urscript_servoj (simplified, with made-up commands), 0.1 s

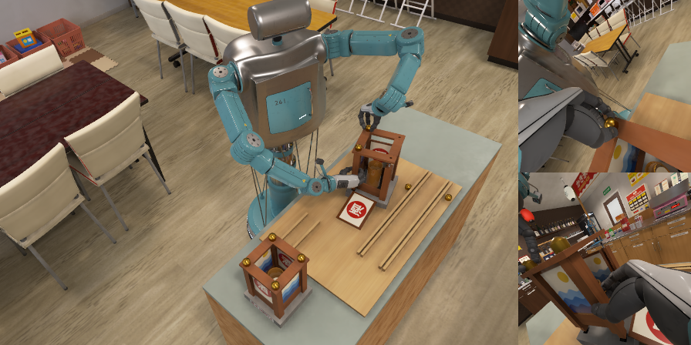R joints 80 11 -123 66 33 34 121, 439 116 966, -57 75 -34, 79 61 0, 18, tips 16 29 124, 21 62 125, 4 64 125. L joints 110 41 -111 99 131 -97 -124, 365 214 1088, 2 -2 -100, 100 4 2, 13, tips 19 -34 124, 29 -64 126, 6 -62 125. Torso joints 381. Base. Camera 1279 -565 2101, -65 22 -73, 42 90 -10
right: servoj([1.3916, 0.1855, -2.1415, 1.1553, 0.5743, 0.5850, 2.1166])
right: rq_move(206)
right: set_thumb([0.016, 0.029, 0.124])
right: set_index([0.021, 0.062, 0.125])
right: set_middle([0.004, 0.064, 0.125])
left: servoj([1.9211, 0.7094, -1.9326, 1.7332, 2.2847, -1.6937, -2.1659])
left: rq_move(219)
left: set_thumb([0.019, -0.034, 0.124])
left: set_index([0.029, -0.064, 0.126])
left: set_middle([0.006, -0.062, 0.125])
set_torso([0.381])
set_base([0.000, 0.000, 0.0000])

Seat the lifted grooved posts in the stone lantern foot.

right: servoj([1.3903, 0.1828, -2.1399, 1.1592, 0.5750, 0.5794, 2.1146])
right: rq_move(246)
right: set_thumb([0.019, 0.050, 0.117])
right: set_index([0.020, 0.048, 0.120])
right: set_middle([0.004, 0.058, 0.123])
left: servoj([1.9245, 0.7181, -1.9326, 1.7425, 2.2795, -1.6924, -2.1633])
left: rq_move(255)
left: set_thumb([0.022, -0.068, 0.107])
left: set_index([0.023, -0.047, 0.120])
left: set_middle([0.005, -0.045, 0.116])
set_base([0.000, 0.000, 0.0002])
